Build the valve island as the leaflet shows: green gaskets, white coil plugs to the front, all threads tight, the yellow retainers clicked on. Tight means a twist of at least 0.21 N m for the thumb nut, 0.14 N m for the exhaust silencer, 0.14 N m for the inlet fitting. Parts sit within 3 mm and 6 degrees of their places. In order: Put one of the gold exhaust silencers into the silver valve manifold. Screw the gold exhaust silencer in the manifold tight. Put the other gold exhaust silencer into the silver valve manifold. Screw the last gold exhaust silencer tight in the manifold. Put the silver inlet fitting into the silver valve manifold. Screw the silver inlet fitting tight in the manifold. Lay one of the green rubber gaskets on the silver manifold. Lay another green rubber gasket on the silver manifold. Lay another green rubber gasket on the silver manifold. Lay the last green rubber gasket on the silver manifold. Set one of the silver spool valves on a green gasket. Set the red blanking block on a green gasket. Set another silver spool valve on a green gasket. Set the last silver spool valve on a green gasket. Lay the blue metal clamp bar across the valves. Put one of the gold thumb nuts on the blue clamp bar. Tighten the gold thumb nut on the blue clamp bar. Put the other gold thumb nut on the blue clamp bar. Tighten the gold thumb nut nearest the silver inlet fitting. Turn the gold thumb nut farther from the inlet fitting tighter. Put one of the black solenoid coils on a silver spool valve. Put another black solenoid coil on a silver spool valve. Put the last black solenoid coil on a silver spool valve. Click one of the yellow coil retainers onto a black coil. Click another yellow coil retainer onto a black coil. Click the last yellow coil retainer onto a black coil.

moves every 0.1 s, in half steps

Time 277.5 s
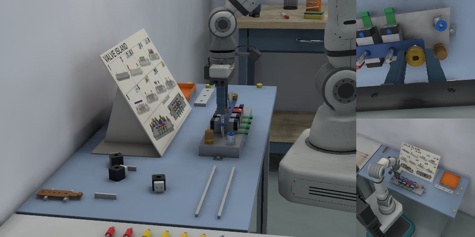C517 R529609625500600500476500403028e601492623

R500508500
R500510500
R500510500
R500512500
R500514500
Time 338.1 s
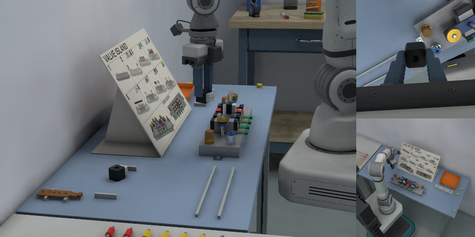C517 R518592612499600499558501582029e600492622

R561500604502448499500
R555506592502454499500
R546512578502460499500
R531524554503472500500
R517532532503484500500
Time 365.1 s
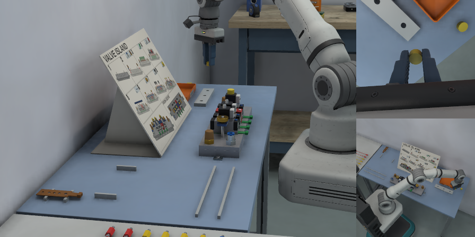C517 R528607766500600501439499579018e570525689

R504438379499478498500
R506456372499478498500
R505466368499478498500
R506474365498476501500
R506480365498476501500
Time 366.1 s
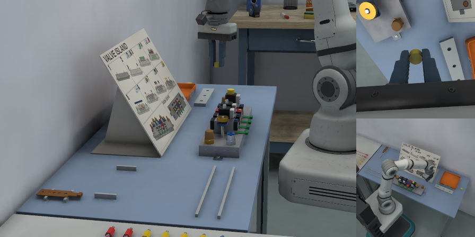C517 R531596699500600500413500549018e587495641

R506500362498476501500
R504500364500476500500
R504500364497478500500
R504502366497478500500
R506502372497478500500
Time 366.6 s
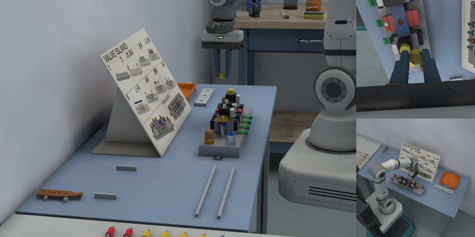C517 R533596665500600501405500530018e601492625

R506506385498480501500
R503512405498484501500
R502522433497488500500
R500530460499492498500
R500524483
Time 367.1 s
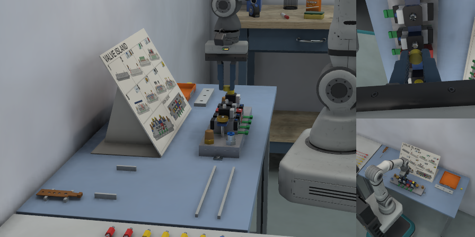C517 R534601646500600500402500519018e608492622

hold
hold
hold
R497500500
R499504498
R499514498
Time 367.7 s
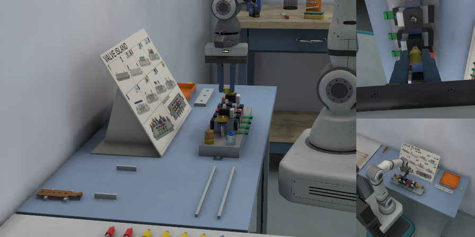C517 R534601646500600500402500519018e607492622

R499518498
R500518500498500501500
R500514500
R500510500
R500508500
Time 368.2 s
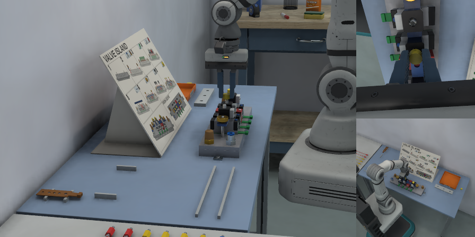C517 R533605646500600500402500519018e605492623

R500510500
R500512500
R500510500
R498512501
R500512500
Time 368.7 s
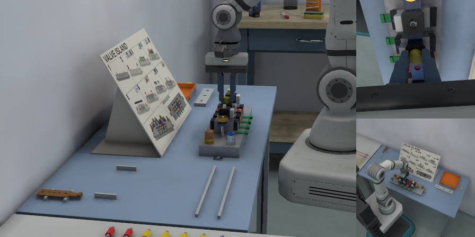C517 R534608646500600500402500519018e603492624

R500512500
R500518500
hold
R497518500
R497514500
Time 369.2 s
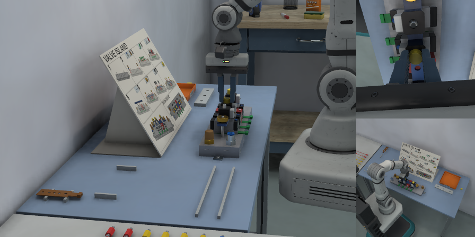C517 R534608646500600500402500519018e602492624

R497506500
R497500500
R497496500
R497494500
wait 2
R497494500501500502511
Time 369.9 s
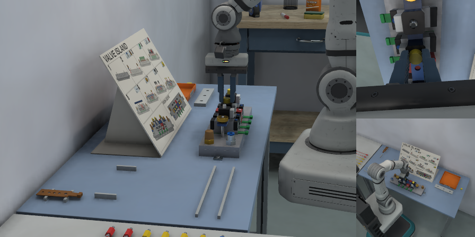C517 R534608646500600500402500519018e603492624

hold
hold
hold
R501484504500500500504
R498454511
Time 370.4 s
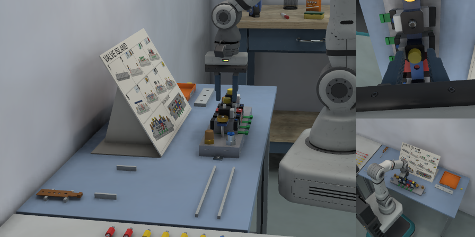C517 R533607646500600500402500519033e604492623

R495440539500498500500
R488450580499496498500
R480472616499494498500
R478488633500494500500
R478496637500492500500
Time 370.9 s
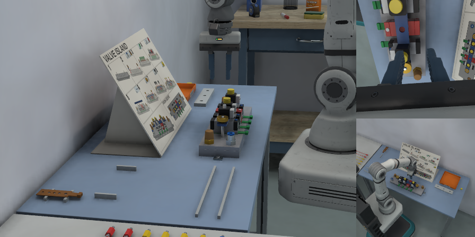C517 R530596667500600499401500516033e600492626

R478502640502492499500
R476502641502492499500
R478502640503494500500
R478502637503494500500
R477502638503494500500
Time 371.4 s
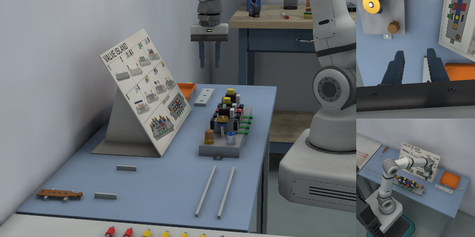C517 R524596702500600499400500510033e584496644

R477504638500492500500
R478504640500492500500
R478508640503492500500
R477510638503494500500
R477516638503494500500
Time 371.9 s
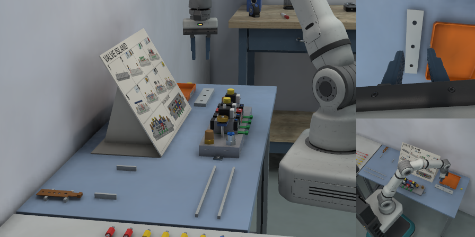C517 R519597736500600499400500503033e572508667

R477522638500494500500
R477530635500492500500
R476538634501492502500
R477550625503494500500
R479562614503496500500
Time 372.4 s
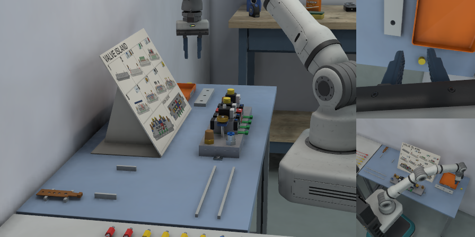C517 R513604770500600499400500497033e562534692

R484574595503496500500
R489582571501496502500
R489580546
R494570525
R498548511
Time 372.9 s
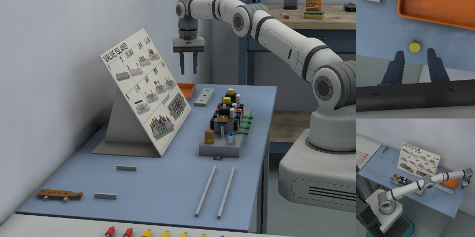C517 R510623786500600499400500495033e557563706

R500524503
hold
hold
R500498500
hold
hold
